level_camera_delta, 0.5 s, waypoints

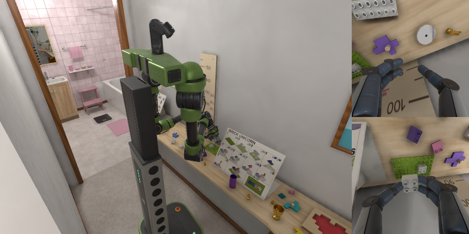R 254 903 1267, 17 93 31, -65 -13 74, 25, tips 0 -21 144, 12 21 146, -12 21 146. L 130 922 1516, 19 97 16, -17 -13 98, 31, tips 0 24 145, 12 -24 147, -12 -24 147. Base. Camera 1893, -2 47 88, 100 5 0

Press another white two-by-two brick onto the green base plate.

R532577523473504516485t500524491i500477491m500477491 L500500500500500500501t500500500i500499500m500499500 B500500500
